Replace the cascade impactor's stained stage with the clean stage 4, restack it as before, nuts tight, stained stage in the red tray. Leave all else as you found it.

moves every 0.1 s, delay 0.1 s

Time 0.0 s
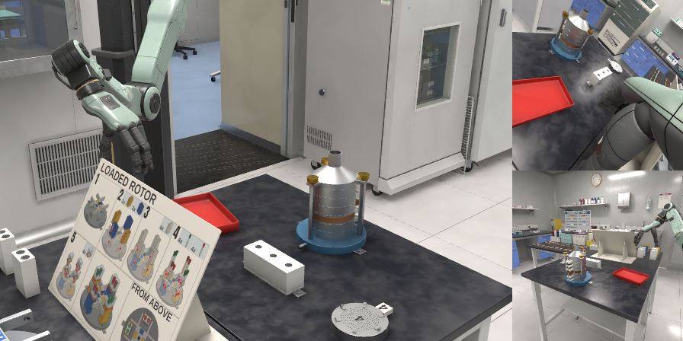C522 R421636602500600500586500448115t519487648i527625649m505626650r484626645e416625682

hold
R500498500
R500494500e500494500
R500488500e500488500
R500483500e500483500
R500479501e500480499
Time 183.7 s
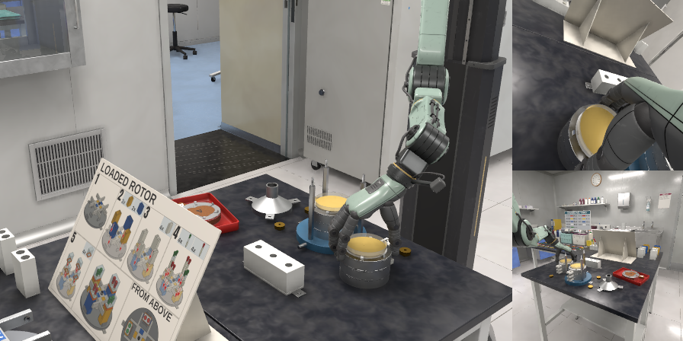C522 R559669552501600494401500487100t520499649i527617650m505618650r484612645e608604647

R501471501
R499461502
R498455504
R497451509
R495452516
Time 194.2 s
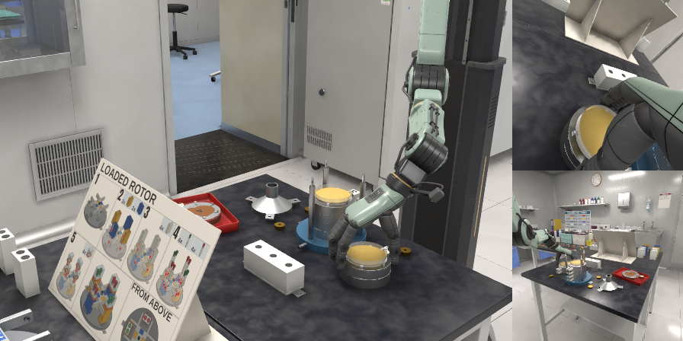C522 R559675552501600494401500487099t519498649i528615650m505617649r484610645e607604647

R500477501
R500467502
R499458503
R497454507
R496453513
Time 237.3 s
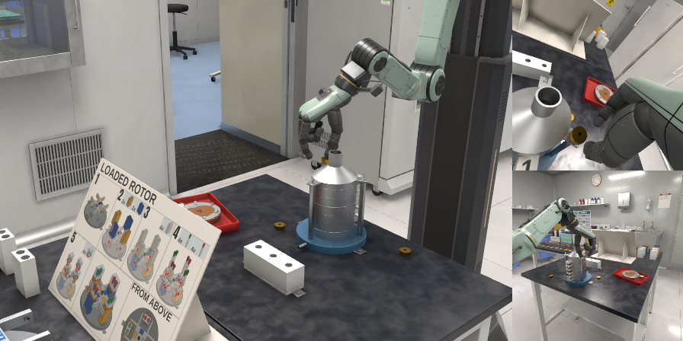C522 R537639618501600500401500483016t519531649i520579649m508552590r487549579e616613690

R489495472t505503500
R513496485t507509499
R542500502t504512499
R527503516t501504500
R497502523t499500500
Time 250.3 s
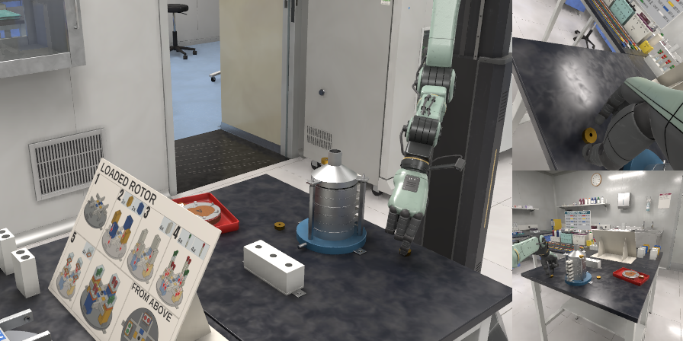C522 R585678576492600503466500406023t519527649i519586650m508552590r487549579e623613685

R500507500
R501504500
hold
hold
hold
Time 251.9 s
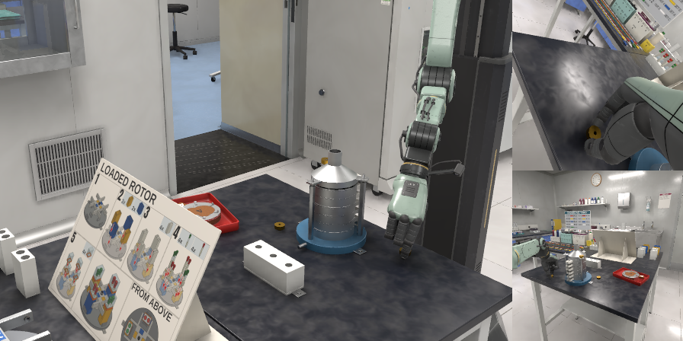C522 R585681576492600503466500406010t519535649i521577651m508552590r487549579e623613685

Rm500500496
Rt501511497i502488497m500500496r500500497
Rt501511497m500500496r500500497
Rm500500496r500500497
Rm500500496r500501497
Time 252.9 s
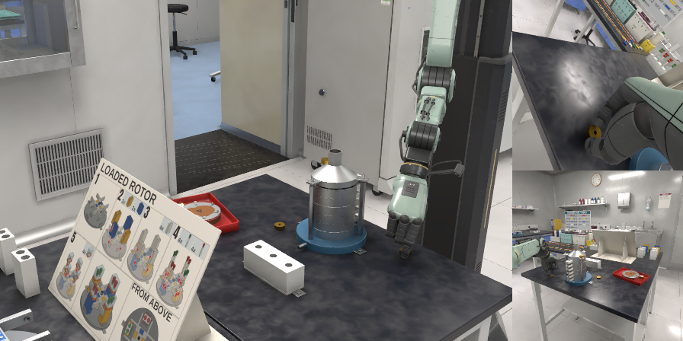C522 R585681576492600503465500406008t520537648i521576650m509552578r487550569e623613685

R500496500m500501499r500501499
R500490500
R499480500
R499472500
R498462501
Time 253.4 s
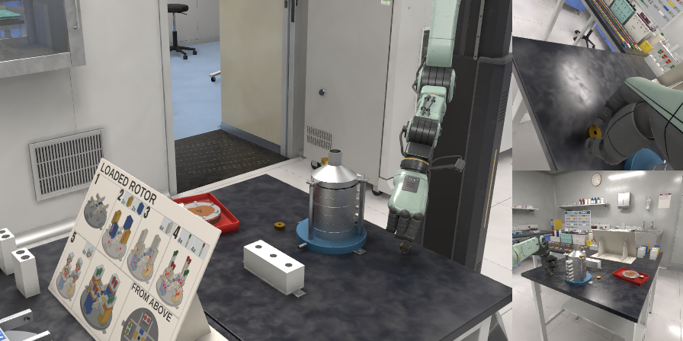C522 R585677576492600503466500406009t520537648i521576650m509554576r487551568e624613686

R497454502
R494450504
R490451506
R484453509
R479455513
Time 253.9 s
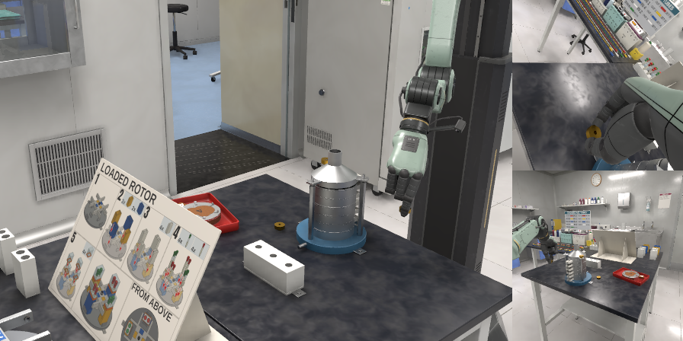C522 R582652578492600502466499406009t520537648i521576650m509554576r487551568e623613685

R472461517
R467468520
R464476522
R466485521
R479501513
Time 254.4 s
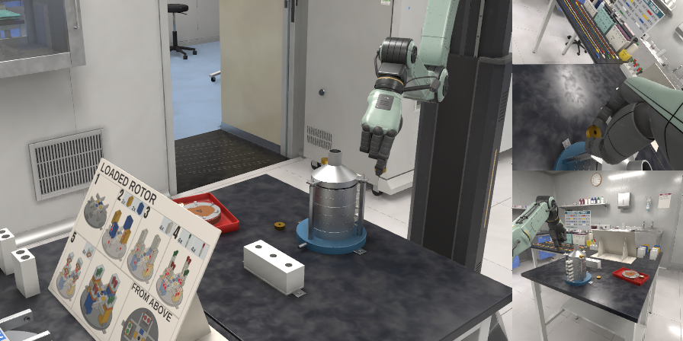C522 R567632587492600502466499406009t520537648i521576650m509554576r487551568e616612683

R493514504
R500513501
hold
hold
R500500500
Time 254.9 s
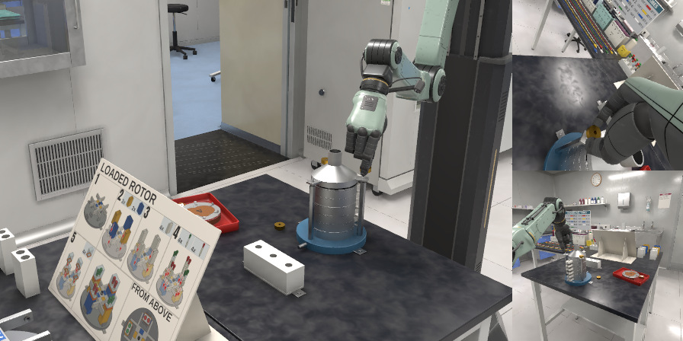C522 R562635591492600503466500406009t520537648i521576650m509554576r487551568e615612685

hold
R499500501500501500500
R498500502
hold
R500501501
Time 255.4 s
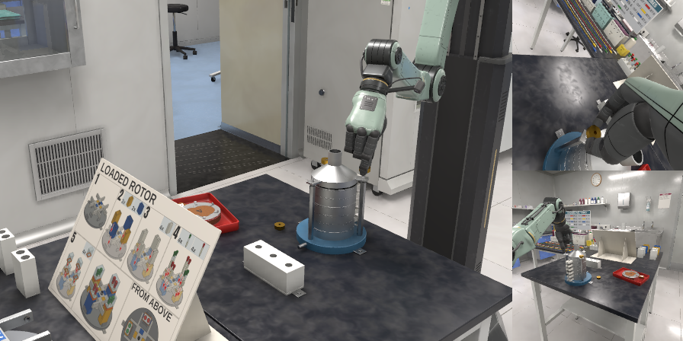C522 R561635591492600503465500406009t520537648i521576650m509554576r487551568e615612685

R500503500
R500504500
R500505500
R500505500
R500505500
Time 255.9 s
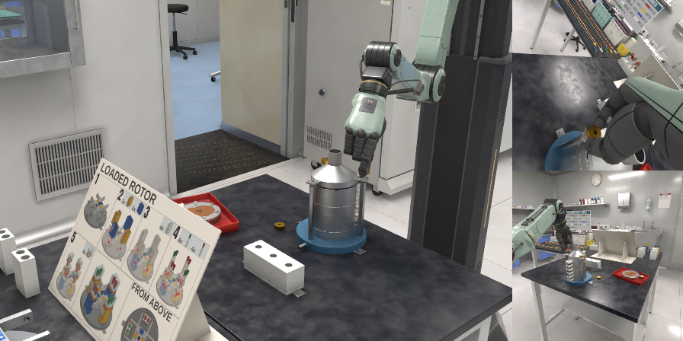C522 R561637591492600503465500406009t520537648i521576650m509554576r487551568e616612686

R500504500
hold
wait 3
R501500501t502511497
hold
hold
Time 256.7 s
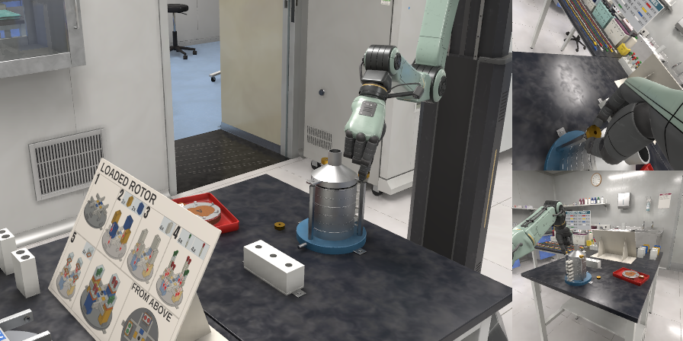C522 R561639591492600503465500406008t520538648i521576650m509554576r487551568e616612686

Rt502508498i501491497
R503500500t500503499i500497499
R512500496t500499500i500501500
R521500495
R521500507t501499500
R514500518t500496500i499503500m500499506r500498505
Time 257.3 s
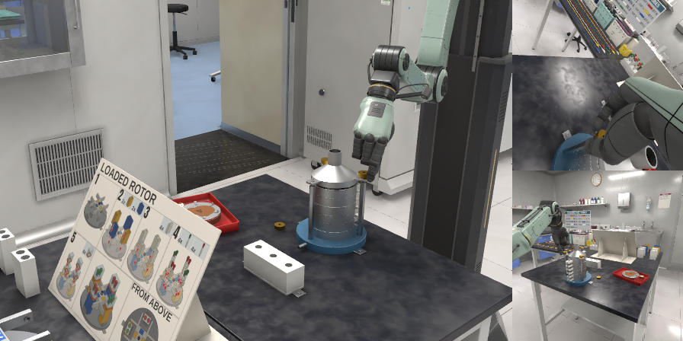C522 R567639590492600503465500406010t520537648i521577650m509554576r487551568e618613687

R493500509t500495500i499504500m500498509r500499506
R473500498m499499509r500499506
R473499511t500498500m499500506r500499506
R478498526m500500504r500499505
R478499499i499491498m500500502r500499503
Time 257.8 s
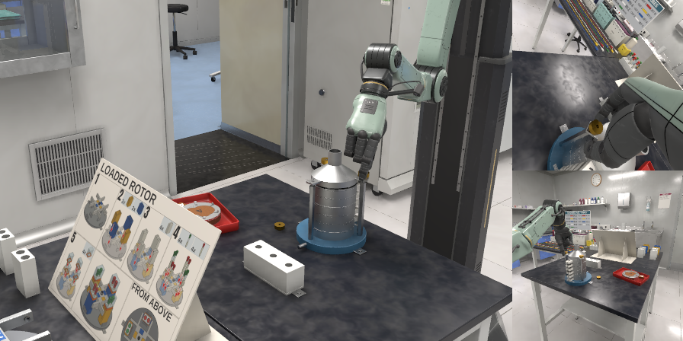C522 R561638596492600503465500406021t520532648i520592651m508552587r487549576e618613689

R480499465i501487498
R499502470r500500501
R521504490i500499500m500500501r500500501
R526503486
R523499475t506503500
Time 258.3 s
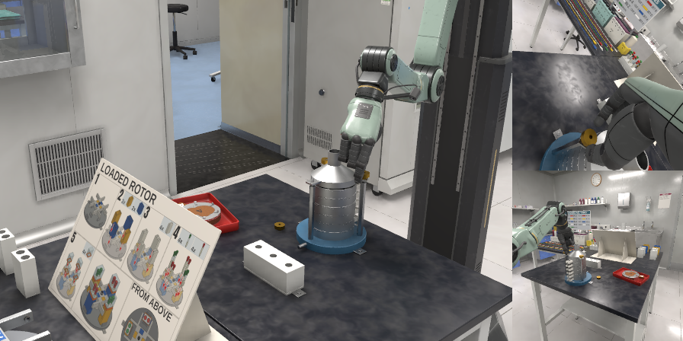C522 R560639588492600504465501406020t514527649i520580650m508552588r487548579e614611684

R522499501t507509500m500501501
R520501536t503508499i500501500
R500501533t500502500
R478498509t499500500r500500501
R474498512t499499500
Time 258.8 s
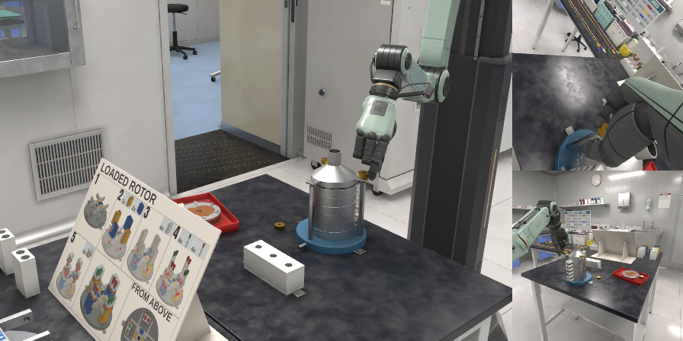C522 R566639594492600502465499406016t521532649i521582650m508553589r487548579e620614690

R478499526t499499500
R479500502i499490499
R480500466i501486499
R497502469
R520503491i500499500
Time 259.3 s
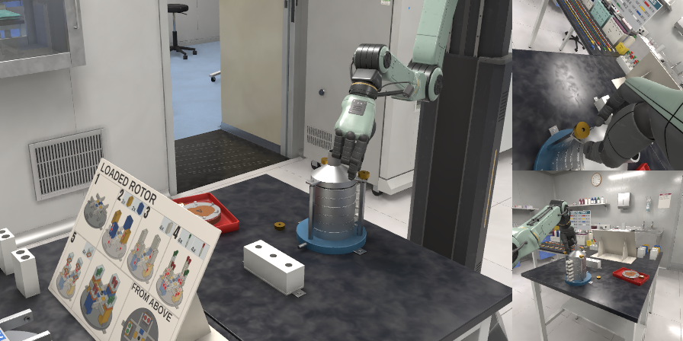C522 R555638589492600503465500406016t520531649i520580650m508553589r487548580e613611684

R527503488i500502500
R522500473t505503500
R521499497t506508499
R521501535t503510499
R503502535t500502500
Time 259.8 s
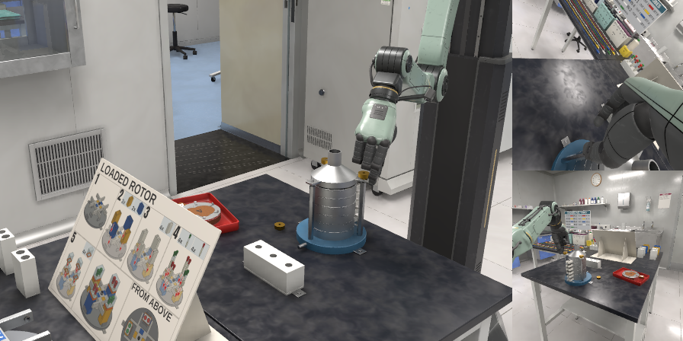C522 R567639587492600503465500406017t520531649i520581650m508553589r487548580e616611683

R480499512t499499500
R474498511
R478498526
R478499506i498492499
R478500469i500486498
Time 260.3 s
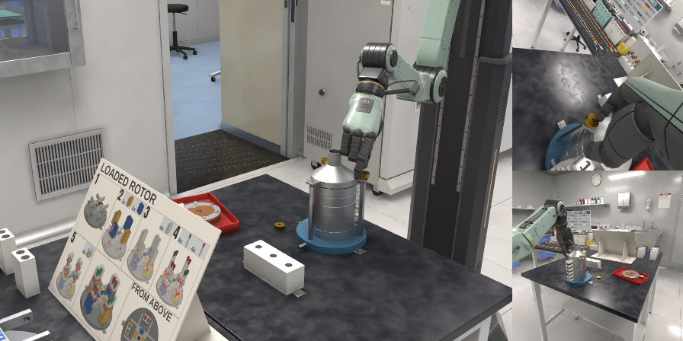C522 R559639598492600503465500406021t520531648i519590651m508553589r487548580e618613691

R495501468
R519503490i500499500
R527503489
R523501473i500501500
R522500494t506507500
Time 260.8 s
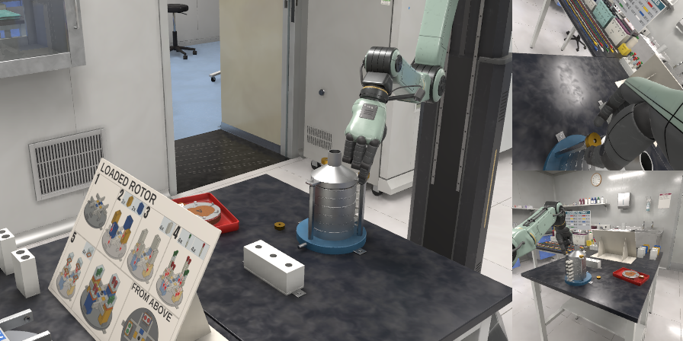C522 R562639586492600503465500406025t516523649i520581650m508553589r487548580e615611684

R522501533t504510499
R505501537t501503500
R481499513t499500500
R474498510
R478499526501500500500
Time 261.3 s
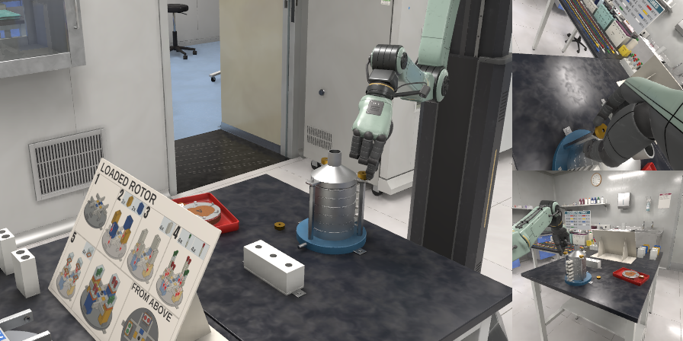C522 R564639593492600502465499406017t520532649i521584650m508553589r487548580e618613689

R479500509
R478500471i500486499
R492501467i500492499
R517503489i500499500
R527503490
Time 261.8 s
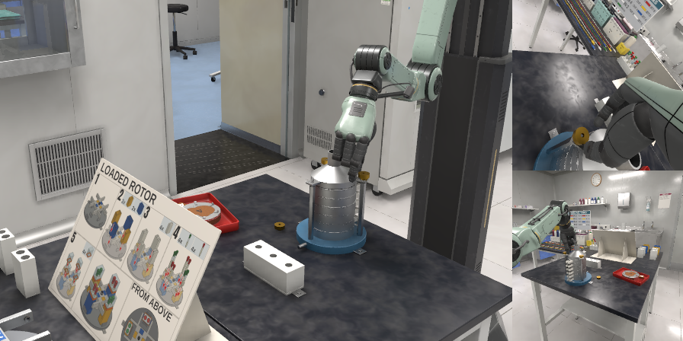C522 R556639589492600503465500406016t517531649i520579650m508553589r487548580e612611683

R523501474
R521499491t507507499i500501500
R522500530t504511499
R508502538t501503499
R484500515t499500500
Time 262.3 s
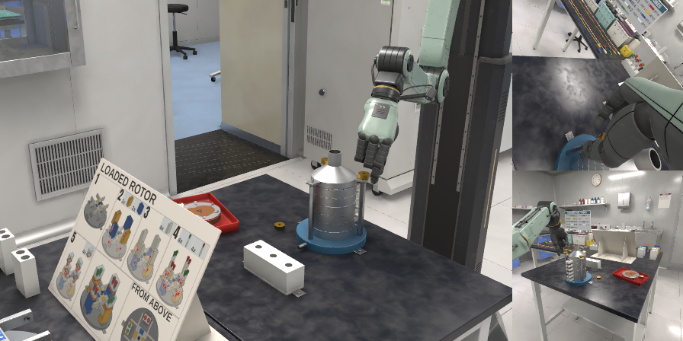C522 R568640592492600503465500406015t521532649i520581650m508553589r487548580e619613688

R474498509
R477498524
R478499512
R477500475i500486498
R491501466i500491499
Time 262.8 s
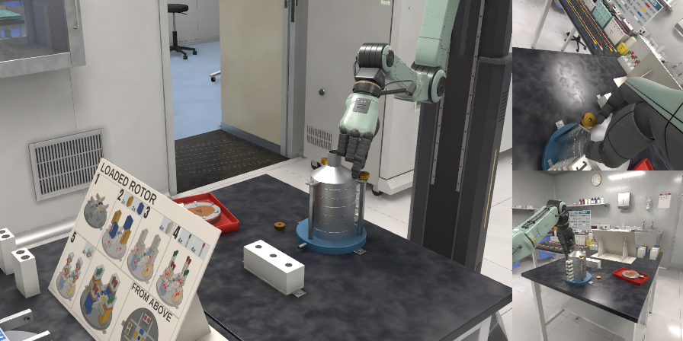C522 R557638595492600503466500406017t520531649i520584650m508553589r487548580e617613690

R515503486i500498500
R526504490i500501500
R524501474i500502500
R522499488t507506500
R522500526t505511499
